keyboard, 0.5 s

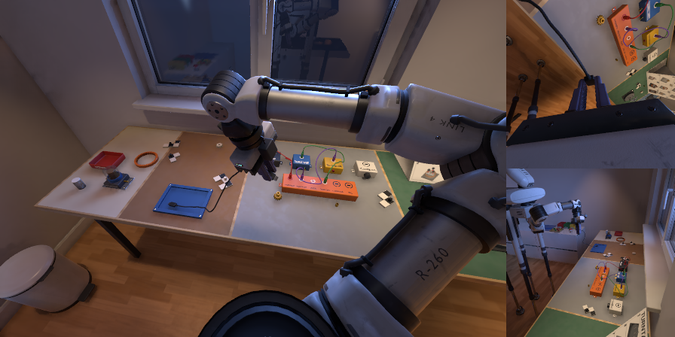R 40 347 345, 38 92 12, 47 -30 83, 16. Base. Head 10 44. Camera 1410, 0 69 72, 100 0 0

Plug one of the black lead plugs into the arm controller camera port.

> x15 B -11 -54 0.0
